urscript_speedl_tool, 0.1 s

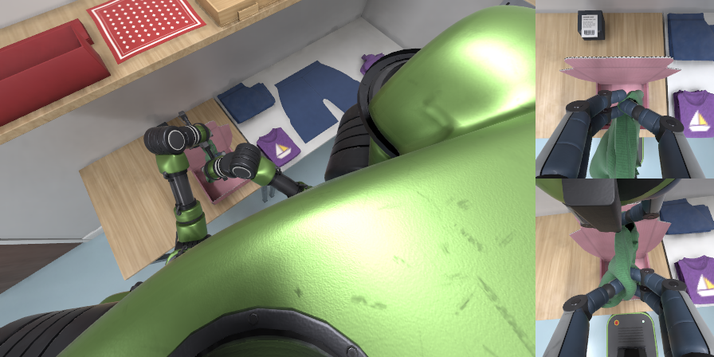R -200 611 270, -37 77 53, 82 0 58, 0, tips 0 -6 141, 12 10 145, -12 8 145. L -260 610 357, -26 89 37, 86 4 51, 0, tips 0 2 140, 12 -6 144, -12 -5 144. Base. Camera 1772, 0 95 31, 100 0 0

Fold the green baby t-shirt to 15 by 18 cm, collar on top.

speedl(in_tool([0.027, 0.001, -0.041, 0.00, 0.00, 0.00]), a=5) # right
rq_move(255) # right
set_thumb([0.000, 0.000, 0.000]) # right
set_index([0.000, 0.000, 0.000]) # right
set_middle([0.000, 0.000, 0.000]) # right
speedl(in_tool([0.023, -0.001, -0.043, 0.00, 0.00, 0.00]), a=5) # left
rq_move(255) # left
set_thumb([0.000, 0.000, 0.000]) # left
set_index([0.000, 0.000, 0.000]) # left
set_middle([0.000, 0.000, 0.000]) # left
set_base([0.000, 0.000, 0.00])
